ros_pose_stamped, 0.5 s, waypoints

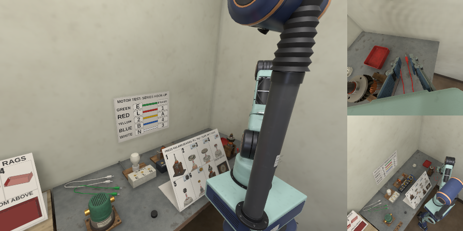R 381 -442 108, 51 -54 -67, -73 -68 -1, 29. Base. Camera -271 501 671, 84 -43 -34, -45 -89 2
pose: {position: {x: 0.3811, y: -0.4420, z: 0.1081}, orientation: {x: 0.838, y: -0.365, z: 0.374, w: 0.157}}
gripper: {position: 0.0291}
base: {forward: 0.0000, left: 0.0000, turn_left: 0.000}

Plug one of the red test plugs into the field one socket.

pose: {position: {x: 0.4105, y: -0.4679, z: 0.0250}, orientation: {x: 0.835, y: -0.361, z: 0.381, w: 0.166}}
base: {forward: -0.0001, left: -0.0002, turn_left: 0.000}
